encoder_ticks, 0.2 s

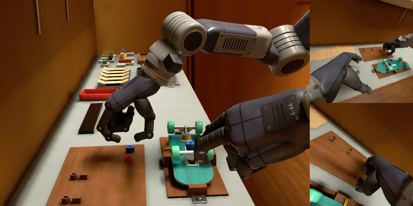R joints 26 51 -66 77 27 -68 33, 611 -102 36, 0 0 -100, 99 14 0, 13, tips 17 27 106, 17 67 107, 7 43 74, -10 40 66, -22 39 59. L joints -64 -12 81 125 50 -78 22, 411 155 122, 10 -70 -71, -99 -14 0, 92, tips 15 7 124, 24 -100 125, 7 -100 126, -10 -40 66, -22 -39 59. Torso joints 559. Base. Camera 466 702 331, 11 -96 -26, -99 -10 -3
2343,2632,1298,2925,2354,1273,2423,13,17,27,106,17,67,107,7,43,74,-10,40,66,-22,39,59,1319,1909,2971,3472,2620,1156,2298,92,15,7,124,24,-100,125,7,-100,126,-10,-40,66,-22,-39,59,559,0,0,2048

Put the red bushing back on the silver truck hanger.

2345,2629,1297,2924,2352,1277,2422,13,17,27,106,17,67,107,7,44,73,-10,40,66,-21,39,59,1310,1913,2978,3470,2617,1153,2297,93,15,7,124,24,-101,125,7,-100,126,-10,-40,66,-21,-39,59,559,0,0,2048
